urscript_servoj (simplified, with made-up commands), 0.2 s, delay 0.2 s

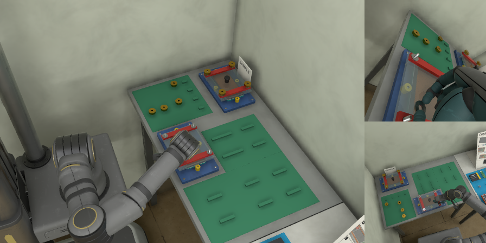R joints 99 83 99 130 -54 63 -42, 361 -17 868, 0 1 -100, 36 93 1, 6, tips 15 25 90, 15 50 91, 5 37 54. Torso joints 476. Base. Camera 89 -765 1923, 23 62 -75, 94 -35 0
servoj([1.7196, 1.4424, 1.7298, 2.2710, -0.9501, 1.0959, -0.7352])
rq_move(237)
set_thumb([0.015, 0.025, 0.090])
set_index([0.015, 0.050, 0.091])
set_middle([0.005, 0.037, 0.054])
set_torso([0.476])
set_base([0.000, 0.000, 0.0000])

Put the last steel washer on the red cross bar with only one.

servoj([1.7598, 1.4417, 1.7203, 2.2841, -0.9600, 1.0937, -0.7398])
rq_move(255)
set_thumb([0.015, 0.029, 0.089])
set_index([0.016, 0.047, 0.090])
set_middle([0.005, 0.037, 0.055])
set_base([0.000, 0.000, -0.0001])
